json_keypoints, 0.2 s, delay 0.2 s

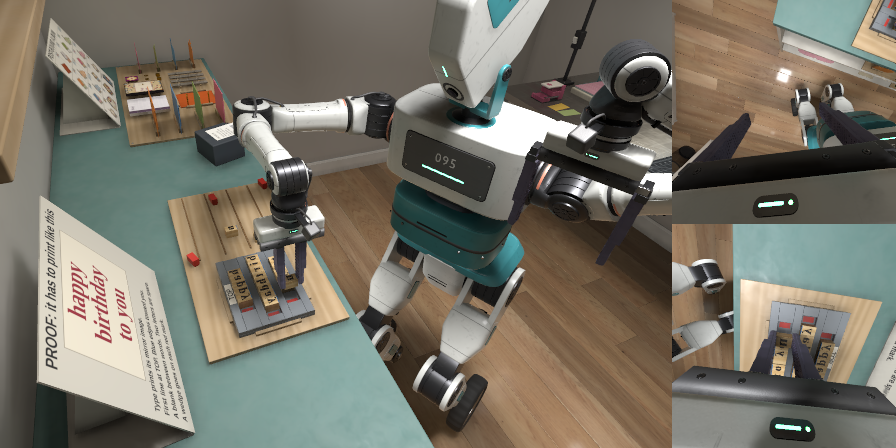R 457 -150 78, 0 0 -100, 90 -44 0, 29. L 280 265 335, 0 0 -100, 0 -100 0, 128. Base. Camera 928 330 779, -61 -48 -63, -64 76 5
{"right": {"points": [456.8, -149.7, 198.3, 434.9, -139.3, 78.3, 478.7, -160.8, 78.4]}, "left": {"points": [280.1, 265.0, 455.0, 280.4, 190.9, 335.0, 280.4, 338.9, 334.9]}, "base": [0.0, 0.0, 0.000]}

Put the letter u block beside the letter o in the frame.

{"right": {"points": [456.8, -150.1, 192.3, 447.4, -145.5, 72.3, 466.1, -154.6, 72.3]}, "left": {"points": [280.2, 264.8, 455.0, 280.4, 190.7, 335.1, 280.4, 338.7, 335.0]}, "base": [-0.2, 0.0, 0.000]}
